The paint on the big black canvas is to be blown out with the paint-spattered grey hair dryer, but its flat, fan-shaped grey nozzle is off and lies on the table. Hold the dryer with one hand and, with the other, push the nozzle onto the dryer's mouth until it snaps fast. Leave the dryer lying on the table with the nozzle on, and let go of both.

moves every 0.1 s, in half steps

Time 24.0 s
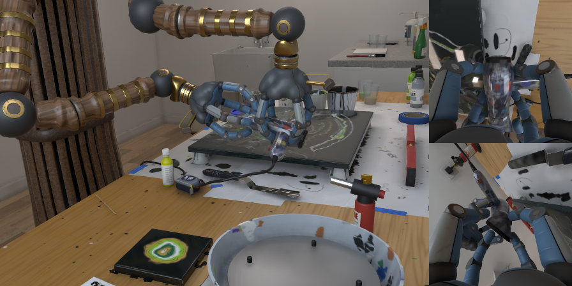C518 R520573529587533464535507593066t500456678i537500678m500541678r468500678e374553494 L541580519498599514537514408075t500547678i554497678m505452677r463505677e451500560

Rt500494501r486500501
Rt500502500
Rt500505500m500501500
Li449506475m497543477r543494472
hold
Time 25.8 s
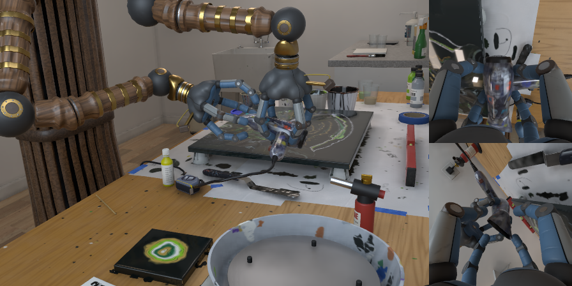C518 R518572529587533464535507593081t500450679i551500679m500551679r449500679e373552493 L541581519498599514537514408074t500547678i554497678m505453676r463505677e451494558

R498498504 Le509466491
R484492509 L504494497497502496500
R464484517 L512498495495502493500e504496500
R449474523e475492491 L524504488491504486500e504506502
R443466526e475492491 L536510479489508478500e500514504
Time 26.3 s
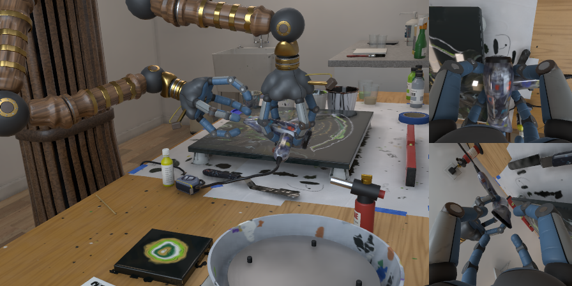C518 R511569532587533464535507593081t500450679i551500679m500551679r449500679e369551491 L544581517504599511536509407074t500547678i554497678m505453676r463505677e450490556

R442456528e479490489 L546518473486508475500e501524507
R445448527e483490489 L556522467484508471500t500467484i449507475m497543477e505528512
R456456522e489494492 L561528467485508474500e519532515
R469470515e494498494 L559536466485508476500e533532520
R484484509 L551546473490506481500e542532523
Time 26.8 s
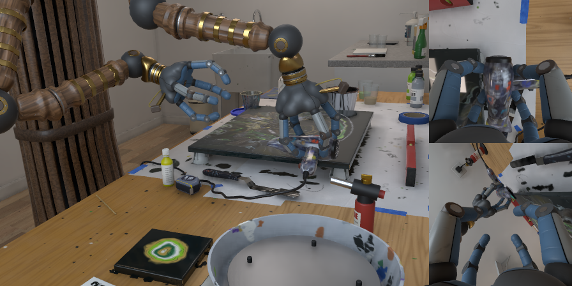C518 R499559537587533465535507593081t500450679i551500679m500551679r449500679e365549489 L558589508526597501530493405074t500547678i554497678m506453676r463505677e453498560

R494494506 L536552479491504486500e548530525
L519556490e545530526
L505556498495502497500e540526523
L498494504500500500500
L495464504
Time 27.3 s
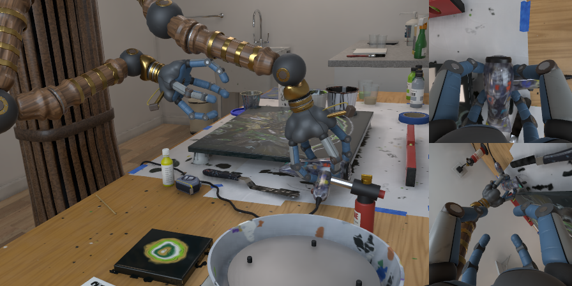C518 R498558538587533464535507593081t500450679i551500679m500551679r449500679e365549489 L566602504534594497526488404074t500547678i554497678m506453676r463504677e461503565

hold
hold
hold
hold
hold
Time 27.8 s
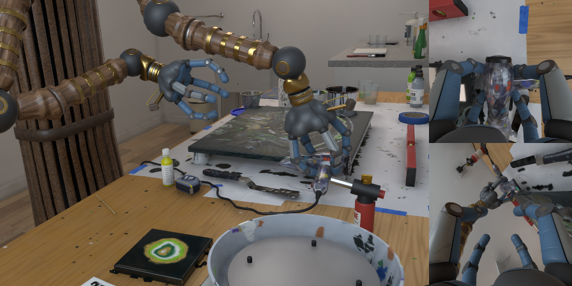C518 R497557538587533464535507593081t500450679i551500679m500551679r449500679e365549489 L566600504534594497526488404074t500547678i554497678m506453676r463504677e460503564

R497498501
R492504494
R487510482
R479518464 L498494504
R472522446e454458455 L498496504t500467485m495543477r543495471
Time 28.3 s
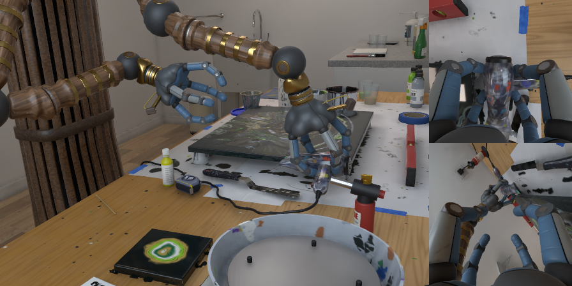C518 R495560533587533464535507593081t500450679i551500679m500551679r449500679e361545484 L566599504534594497526488404074t500547678i554497678m506453676r463504677e460503564

R468518433e445448450 L498502504497498501500
R464512424e440438447 L498510504
R464506419e438432451 L500522504496500498500
R464502419e439430456 L500532504
R465500422e443432463 L498532504496500500500
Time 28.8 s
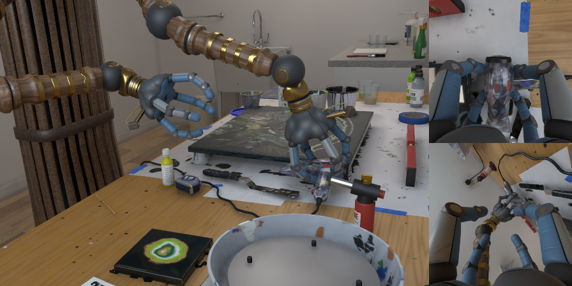C518 R487563513587533464535507593081t500450679i551500679m500551679r449500679e345528471 L566604504534594496527487405074t500547678i554497678m506453676r463504677e462505566

R469498431e447440472 L498524504
R477498449 L498516504
R485498469 L498510504
R491498486 L498504504
L498500504
